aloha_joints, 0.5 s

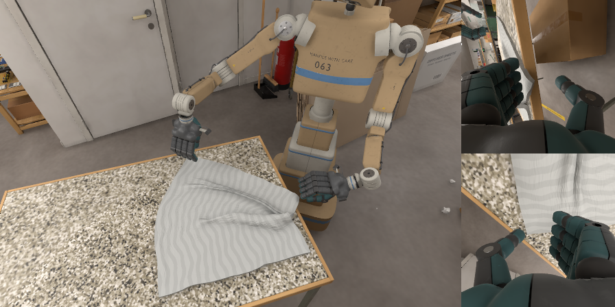R joints 21 50 78 48 -99 1, 505 -547 117, 5 0 -100, 100 -8 5, 57, tips 0 -43 180, 43 40 184, 14 40 184, -14 40 184, -43 40 184. L joints 7 3 78 65 -71 -85, 489 24 3, 25 -85 -47, -15 45 -88, 74, tips 0 52 181, 43 -48 183, 14 -48 183, -14 -48 183, -43 -48 183. Torso joints 547. Camera 1260 -39 1049, -63 -25 -74, -35 94 -3
[0.129, 0.050, 1.363, 1.142, -1.247, -1.491, 0.47, 0.000, 0.052, 0.181, 0.043, -0.048, 0.183, 0.014, -0.048, 0.183, -0.014, -0.048, 0.183, -0.043, -0.048, 0.183, 0.369, 0.872, 1.357, 0.846, -1.721, 0.024, 0.36, 0.000, -0.043, 0.180, 0.043, 0.040, 0.184, 0.014, 0.040, 0.184, -0.014, 0.040, 0.184, -0.043, 0.040, 0.184, 0.547]

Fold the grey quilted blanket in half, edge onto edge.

[0.191, 0.020, 1.291, 1.117, -1.222, -1.492, 0.48, 0.000, 0.052, 0.181, 0.043, -0.049, 0.184, 0.014, -0.049, 0.184, -0.014, -0.049, 0.184, -0.043, -0.049, 0.184, 0.370, 0.871, 1.354, 0.846, -1.721, 0.023, 0.37, 0.000, -0.043, 0.181, 0.043, 0.040, 0.184, 0.014, 0.040, 0.183, -0.014, 0.040, 0.184, -0.043, 0.040, 0.183, 0.547]
